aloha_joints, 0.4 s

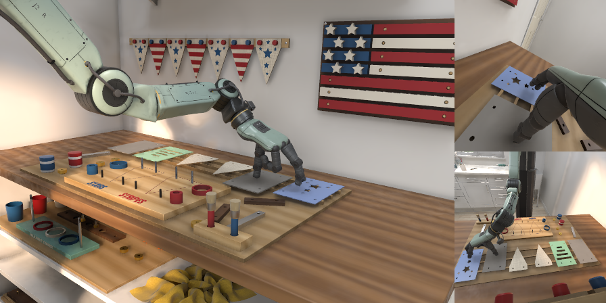R joints -16 33 58 -43 -78 90, 766 51 51, 21 -3 -98, 38 -92 12, 115, tips 18 -13 147, 30 125 149, 8 126 150, -14 48 80. Torso joints 692. Base. Camera 159 -825 380, 45 86 -24, 89 -45 2
[-0.278, 0.577, 1.017, -0.749, -1.361, 1.576, 1.00, 0.018, -0.013, 0.147, 0.030, 0.125, 0.149, 0.008, 0.126, 0.150, -0.014, 0.048, 0.080, 0.692, 0.000, 0.000, 0.000]

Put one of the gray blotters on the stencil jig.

[-0.312, 0.695, 0.865, -0.662, -1.477, 1.515, 1.00, 0.019, -0.014, 0.148, 0.031, 0.125, 0.149, 0.008, 0.126, 0.150, -0.014, 0.048, 0.080, 0.692, 0.000, 0.000, 0.000]
